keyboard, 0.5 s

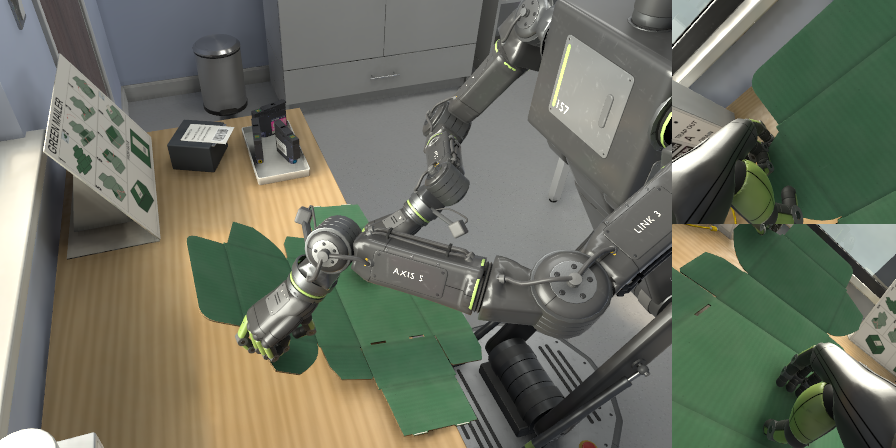R 74 821 777, -15 99 -9, -95 -17 -28, 40, tips 14 13 125, 21 67 125, 4 69 124, -12 68 122, -27 70 109. L -94 729 540, 9 100 3, 95 -10 30, 26, tips 16 -20 106, 16 -78 109, 6 -44 75, -10 -40 66, -22 -39 60. Base. Camera 1641, -1 66 75, 100 1 0

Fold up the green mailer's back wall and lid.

R> a8 f2 s3 i3 l9 x8 thumb 0 -1 0 index 0 -6 0 middle 0 -7 -1 ring 0 -9 0 little 0 -8 0 L> d29 r30 w9 k1 j3 x4 index 1 5 -2
